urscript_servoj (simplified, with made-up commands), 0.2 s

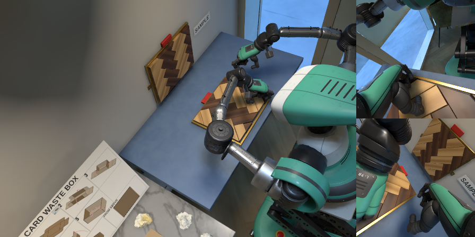R joints 134 83 -103 118 95 -62 6, 522 -277 895, 0 0 -100, 86 50 0, 30, tips 16 16 107, 16 79 107, 6 43 74, -10 41 66, -22 39 60. L joints 116 -1 -98 77 134 -67 -66, 403 -187 822, -2 2 -100, 69 72 0, 30, tips 16 -15 107, 16 -78 108, 6 -43 74, -10 -40 64, -21 -39 59. Torso joints 113. Base. Camera 62 665 1990, 43 -41 -81, -81 -57 -14
right: servoj([2.3391, 1.4471, -1.8064, 2.0655, 1.6541, -1.0860, 0.1061])
right: rq_move(174)
right: set_thumb([0.016, 0.016, 0.107])
right: set_index([0.016, 0.079, 0.107])
right: set_middle([0.006, 0.043, 0.074])
right: set_ring([-0.010, 0.041, 0.066])
right: set_little([-0.022, 0.039, 0.060])
left: servoj([2.0294, -0.0220, -1.7179, 1.3400, 2.3429, -1.1648, -1.1468])
left: rq_move(174)
left: set_thumb([0.016, -0.015, 0.107])
left: set_index([0.016, -0.078, 0.108])
left: set_middle([0.006, -0.043, 0.074])
left: set_ring([-0.010, -0.040, 0.064])
left: set_little([-0.021, -0.039, 0.059])
set_torso([0.113])
set_base([0.000, 0.000, 0.0000])

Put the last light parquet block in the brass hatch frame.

right: rq_move(173)
right: set_index([0.016, 0.079, 0.108])
right: set_middle([0.006, 0.043, 0.073])
right: set_little([-0.021, 0.039, 0.060])
left: servoj([2.0412, -0.0028, -1.7093, 1.3593, 2.3442, -1.1658, -1.1285])
left: rq_move(173)
left: set_middle([0.006, -0.044, 0.073])
left: set_ring([-0.010, -0.040, 0.065])
left: set_little([-0.021, -0.040, 0.059])
set_base([0.000, 0.000, 0.0001])
